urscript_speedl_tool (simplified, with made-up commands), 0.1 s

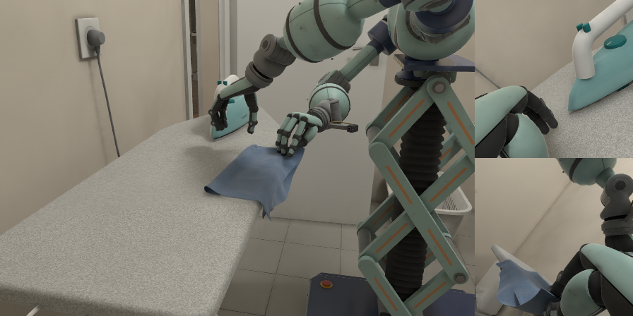R 124 323 946, -49 67 -56, -44 -74 -51, 0, tips 14 39 125, 21 50 125, 3 48 126, -13 47 122. L -2 272 994, -1 99 10, 90 5 -43, 57, tips 15 -11 124, 21 -83 125, 4 -83 125, -12 -83 121. Camera 1214, 0 34 94, 100 0 0

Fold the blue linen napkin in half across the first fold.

right: speedl(in_tool([0.000, 0.000, 0.000, 0.00, 0.00, 0.00]), a=5)
right: rq_move(255)
right: set_thumb([0.000, 0.000, 0.000])
right: set_index([0.000, 0.000, 0.000])
right: set_middle([0.000, 0.000, 0.000])
right: set_ring([0.000, 0.000, 0.000])
left: speedl(in_tool([0.011, 0.023, 0.047, -0.04, 0.03, 0.05]), a=5)
left: rq_move(107)
left: set_thumb([0.004, -0.019, 0.000])
left: set_index([0.000, 0.000, 0.000])
left: set_middle([0.002, 0.019, 0.000])
left: set_ring([0.000, 0.016, 0.000])
